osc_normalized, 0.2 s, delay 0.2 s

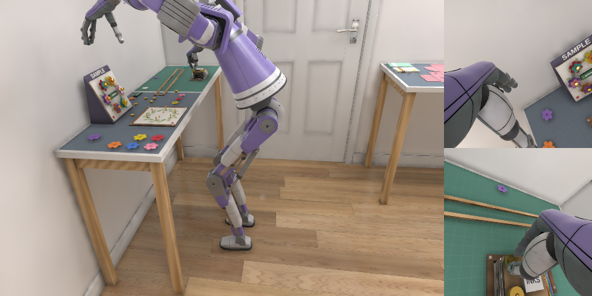R 317 -485 880, -2 0 -100, 87 -49 -1, 3, tips 16 33 125, 16 60 126, 7 43 74, -10 40 66. L 398 325 1180, 0 0 -100, -100 0 0, 96, tips 15 12 123, 21 -106 124, 4 -106 125, -13 -107 122. Base. Camera -210 1368 1346, 17 -86 -48, -98 -17 -5

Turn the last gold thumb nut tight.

[0.006, -0.001, 0.001, 0.000, -0.014, 0.627, 0.93, 0.000, 0.000, 0.000, 0.000, 0.000, 0.000, 0.000, 0.000, 0.000, 0.000, 0.000, 0.000, 0.000, 0.000, 0.000, 0.000, 0.000, 0.000, -1.00, 0.000, 0.000, 0.000, 0.000, 0.000, 0.000, 0.000, 0.000, 0.000, 0.000, 0.000, 0.000, 0.000, 0.000, 0.000]
